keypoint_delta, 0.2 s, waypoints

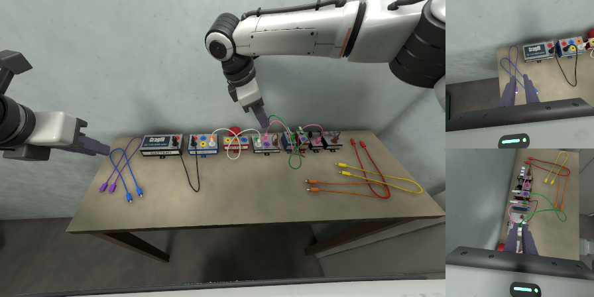R 127 326 387, 48 87 9, 6 7 -100, 12. L -304 303 252, -2 89 46, 100 1 4, 21. Base. Head -2 50. Camera 1339, 0 76 65, 100 0 0

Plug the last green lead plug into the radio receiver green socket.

R497534522506497490505496514 L500500500500500500500500501 B500500500
